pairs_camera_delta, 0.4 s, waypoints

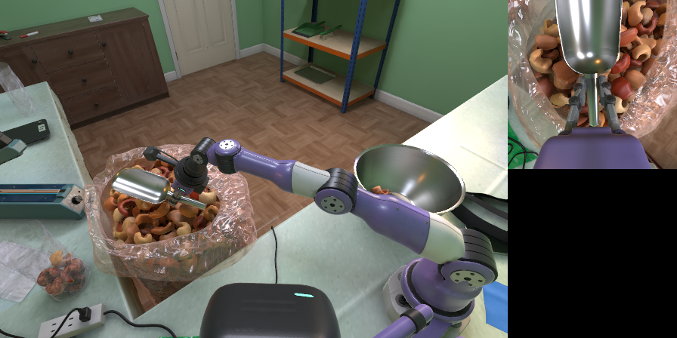R -193 68 680, -47 49 73, 23 -74 64, 18. Camera 1388, -6 -73 -68

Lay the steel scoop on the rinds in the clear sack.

position x=-3 y=+3 z=+3 rotation rx=+0.2 ry=-0.1 rz=+0.5 grip=-18
